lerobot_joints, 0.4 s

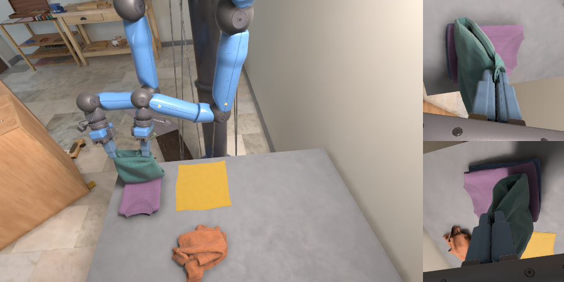R joints 0 1 121 18 -106 -113, 467 -147 1030, 25 30 -92, -81 -45 -37, 6. L joints -48 3 118 -20 -107 -23, 399 -27 1030, 39 6 -92, 81 45 37, 6. Torso joints 799. Base. Camera 703 490 1643, -57 -36 -73, -48 88 -6
{"right_j1.pos": -0.4, "right_j2.pos": 0.6, "right_j3.pos": 121.1, "right_j4.pos": 18.0, "right_j5.pos": -105.5, "right_j6.pos": -113.1, "right_grip.pos": 7, "left_j1.pos": -47.8, "left_j2.pos": 3.0, "left_j3.pos": 118.3, "left_j4.pos": -20.1, "left_j5.pos": -107.2, "left_j6.pos": -22.8, "left_grip.pos": 7, "t1.pos": 798.9, "forward.pos": 0.0, "left.pos": 0.0, "turn_left.pos": 0.0}

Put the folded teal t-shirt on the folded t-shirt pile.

{"right_j1.pos": 1.9, "right_j2.pos": 1.3, "right_j3.pos": 118.5, "right_j4.pos": 18.5, "right_j5.pos": -106.9, "right_j6.pos": -117.9, "right_grip.pos": 6, "left_j1.pos": -49.8, "left_j2.pos": 4.3, "left_j3.pos": 115.0, "left_j4.pos": -19.2, "left_j5.pos": -107.3, "left_j6.pos": -17.3, "left_grip.pos": 7, "t1.pos": 798.9, "forward.pos": 0.0, "left.pos": 0.1, "turn_left.pos": 0.0}
